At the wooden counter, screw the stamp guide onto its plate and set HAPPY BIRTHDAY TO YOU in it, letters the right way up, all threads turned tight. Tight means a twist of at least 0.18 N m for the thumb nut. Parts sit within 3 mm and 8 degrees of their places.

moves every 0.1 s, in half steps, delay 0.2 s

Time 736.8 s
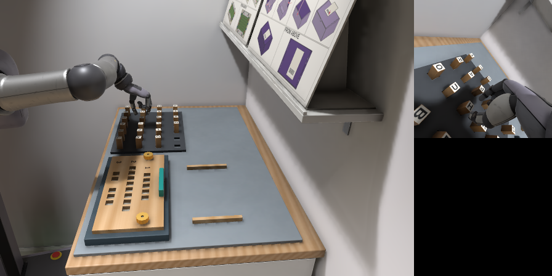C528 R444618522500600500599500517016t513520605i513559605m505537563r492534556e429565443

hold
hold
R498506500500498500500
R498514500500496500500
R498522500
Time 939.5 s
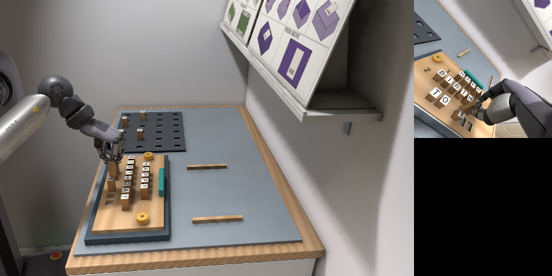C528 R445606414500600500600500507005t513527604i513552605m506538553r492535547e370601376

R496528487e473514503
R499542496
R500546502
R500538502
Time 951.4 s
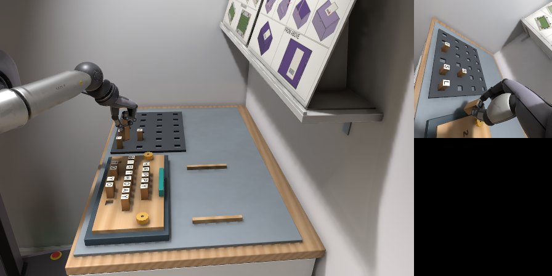C528 R444605456501600501574499567005t512527604i513551605m506538553r492535547e389571378

R504500372498544502500
R504498372498544502500
R505498371498546502500
R503500370496546501500
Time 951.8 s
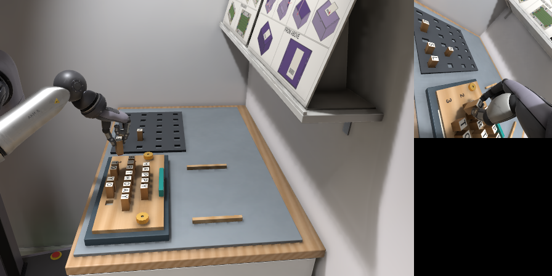C528 R445605437500600501588499548005t512527604i513551605m506538553r492535547e377592375

R502500374496544501500
R503500380498542502500
R503498401498534500500
R502500427498526500500
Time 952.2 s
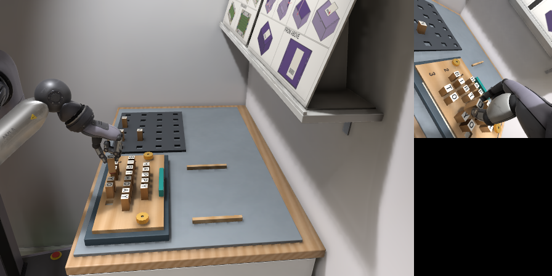C528 R445605413500600501598500521005t512527604i513551605m506538553r492535547e369602377

R500504457
R500512480498508502500
R499528494
R500544500
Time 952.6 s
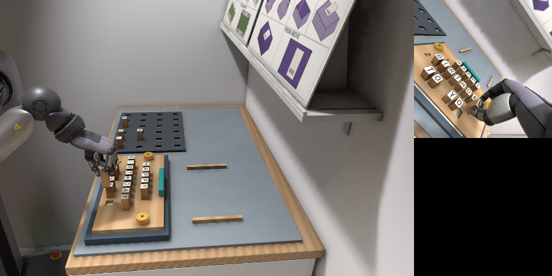C528 R445606405500600501599500512005t512527604i513551605m506538553r492535547e366604377

R499546504
R499536504
R500522502
hold
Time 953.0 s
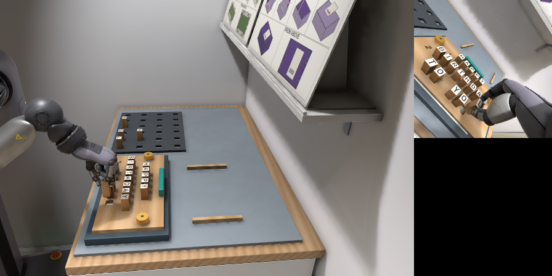C528 R445614405500600500599500512005t512527604i513551605m506538553r492535547e362607378

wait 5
R501500504
hold
hold
R502498502
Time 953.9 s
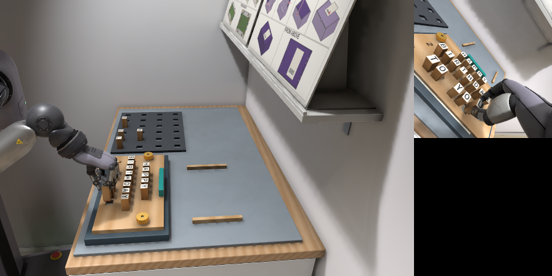C528 R445615405500600500599500512005t512527604i513551605m506538553r492535547e362607378

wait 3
R500502502500500498500
R502506502
R502510502
R502512502
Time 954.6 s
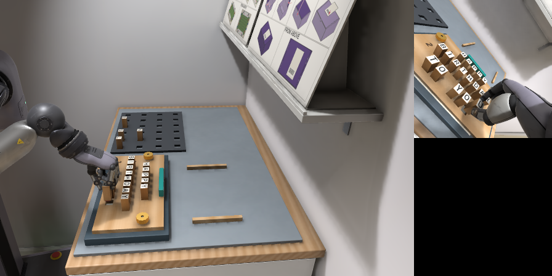C528 R446615405500600500599500512005t512527604i513551605m506538553r492535547e361607378

R502514502e495512505
R500514502
R500512502
R500512502
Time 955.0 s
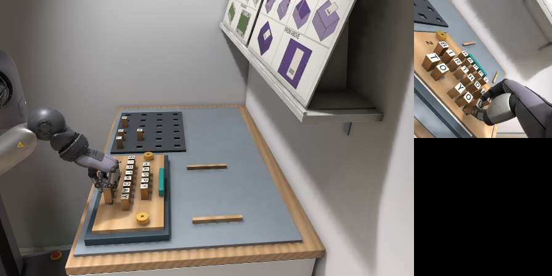C528 R446618405500600500599499512005t512527604i513551605m506538553r492535547e361609379

R500510502
hold
hold
hold
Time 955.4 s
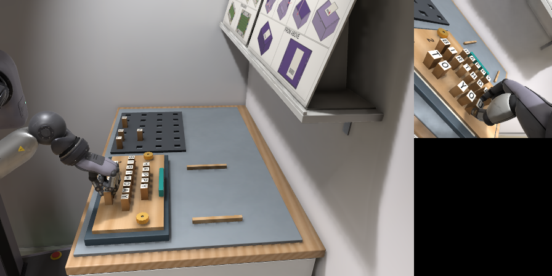C528 R446620405500600500599500512005t512527604i513551605m506538553r492535547e360609379

Rt501510497i502490497r500501500
Rt500503499i500496499
Rt500499500i500501500r500499500
Rt500498500i500502500r500499500
Rt500497500i500503500
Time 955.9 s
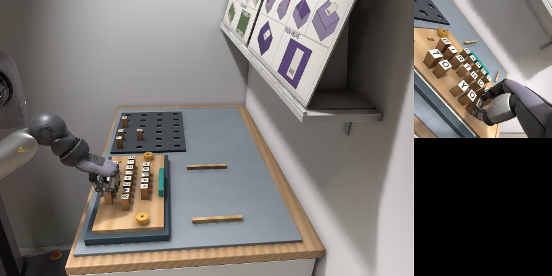C528 R446620405500600500599499512006t512526604i513552605m506538553r492536547e360609379

Rt500496500i500504500
Rt500495500i499505500m500499504r500499504
Ri500504500m500500505r500499505
Rm500500505r500500506
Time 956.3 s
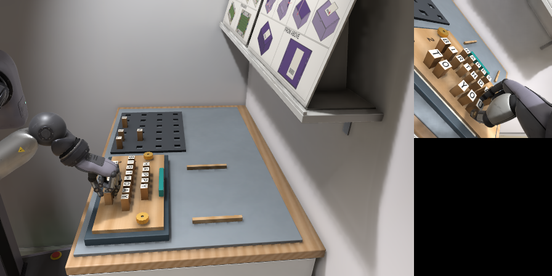C528 R446620405500600500599499512013t512522604i513557606m506537553r492535548e360609379

Ri500501500m500500504r500500505
Rm500501503
Rm500500502
R500496502m500500502
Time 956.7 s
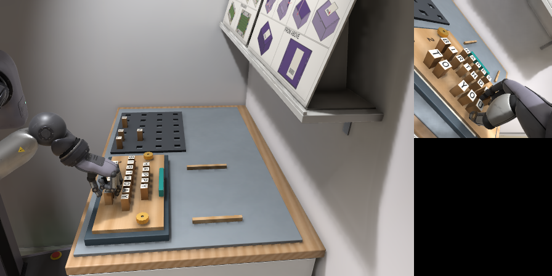C528 R446620405500600500599499512016t512520604i513559606m506537559r492534554e360609379

R500486502
R502468502
R502444502m500500501
R500428502
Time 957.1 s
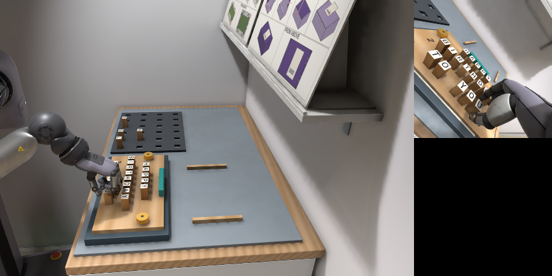C528 R446617405500600500599499512016t512520604i513559606m506537561r492534555e361608379

R500440502
Rm500500501
hold
hold
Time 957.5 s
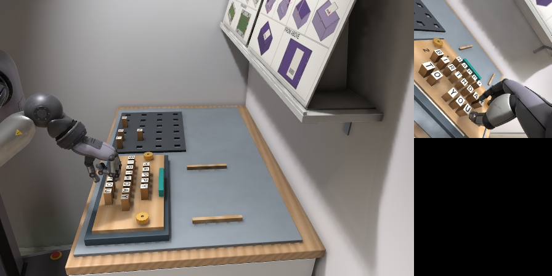C528 R446608405501600500599499512016t512520604i513559606m506537562r492534555e365604377

hold
R498466502500496500500t500492500i500508500e516494499
R496434501500490500500t500483500i500516500e528478493
R490412500500480500500t500481500i500518500e529460487
R485416501500472500500e521454486
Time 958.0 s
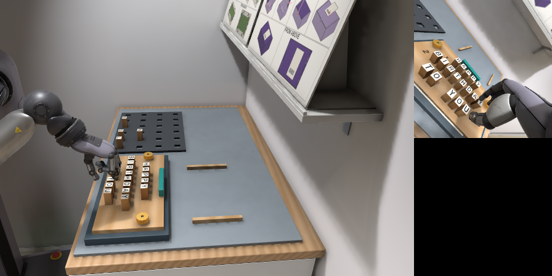C528 R446605405500600500599499513022t512516604i512564606m506537562r492534555e367603377

R482436501500464500500e516472493
R482460501500460500500e509488498
R480482500498458500500e494492497
R480494500498460500500e487490495
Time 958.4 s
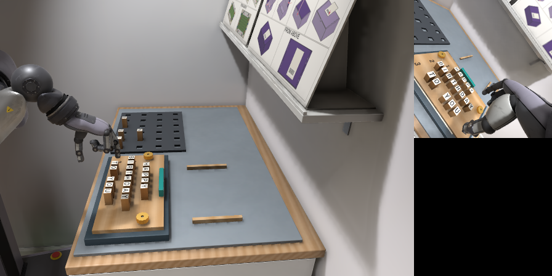C528 R443592405500600501595499532046t512499604i512579606m506537562r492534555e370597375

R480498500500462500500e488496498
R484498499500466500500
R488498500500474502500
R492500500500482502500
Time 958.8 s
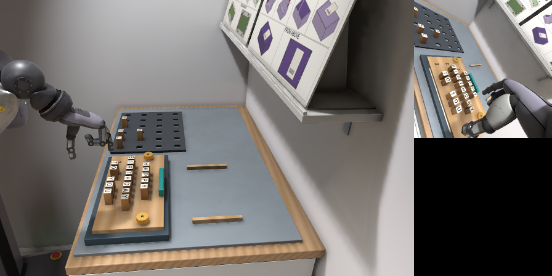C528 R440591404501600500585499553046t512499604i512579606m506537562r492534555e368597375

hold
hold
hold
hold
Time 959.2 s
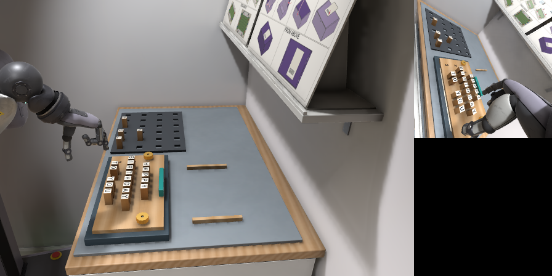C528 R438591404500600500580500560046t512499604i512579606m506537562r492534555e369597375

hold
hold
hold
hold
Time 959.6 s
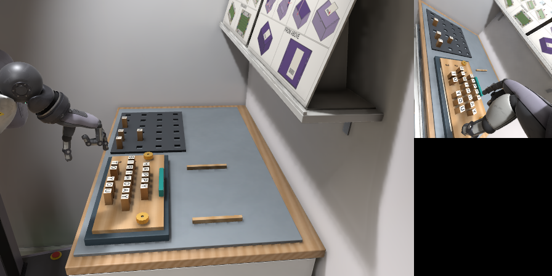C528 R438591404500600500580500560046t512499604i512579606m506537562r492534555e369597375

hold
hold
hold
hold
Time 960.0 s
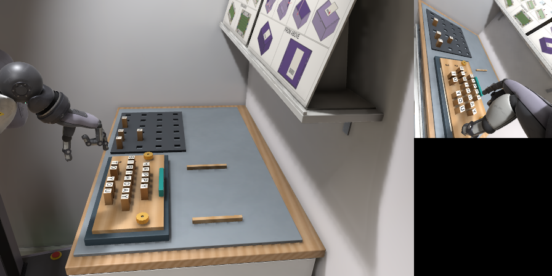C528 R438591404500600500580500560046t512499604i512579606m506537562r492534555e369597375

done
